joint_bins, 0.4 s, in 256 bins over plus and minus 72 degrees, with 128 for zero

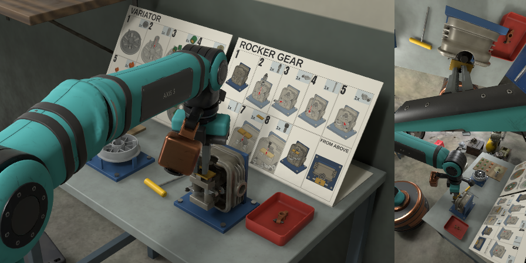R joints -15 9 91 0 79 168, 732 175 134, 0 0 -100, 45 -89 0, 9. Camera -2 -428 756, 67 56 -49, 64 -77 0

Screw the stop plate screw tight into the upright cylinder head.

128 128 128 128 128 128 43
